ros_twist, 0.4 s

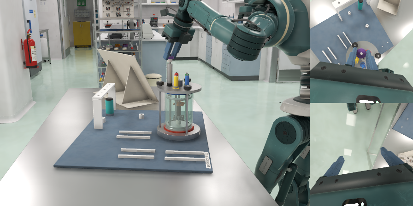R 407 -88 378, 0 0 -100, 0 100 0, 110. L 254 479 318, 46 8 -89, 15 -99 -1, 27. Base. Camera -744 1142 474, 83 -49 -27, -51 -86 0

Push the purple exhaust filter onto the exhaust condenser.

right_twist: {linear: {x: 0.000, y: 0.000, z: 0.000}, angular: {x: 0.00, y: 0.00, z: 0.00}}
right_gripper: {position: 0.110}
left_twist: {linear: {x: 0.000, y: 0.000, z: -0.022}, angular: {x: 0.00, y: 0.00, z: 0.00}}
left_gripper: {position: 0.000}
cmd_vel: {linear: {x: 0.000, y: 0.000}, angular: {z: 0.000}}
